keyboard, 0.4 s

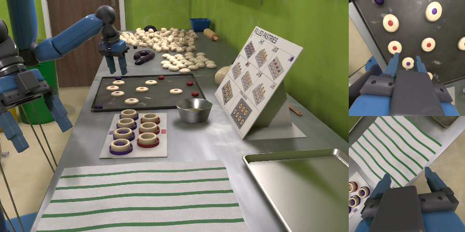R -253 285 635, 48 82 -30, -52 0 -85, 94. L -228 363 1416, 11 97 21, 90 0 -43, 43. Base. Camera 456, -1 37 93, 100 1 0

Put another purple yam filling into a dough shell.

L> a17 f7 w93 k2 q16 j1
